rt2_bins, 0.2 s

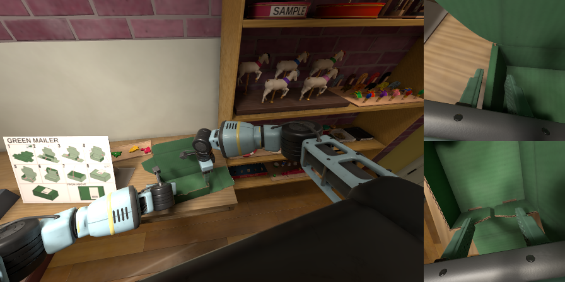R 508 -114 72, 2 1 -100, 100 1 2, 63. L 528 94 37, 69 16 -70, -2 -97 -25, 33. Base. Camera 118 -26 630, 71 -23 -66, -30 -95 0

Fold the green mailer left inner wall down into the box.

0 128 128 128 128 128 128 107 128 128 121 129 128 129 181 128 128 128
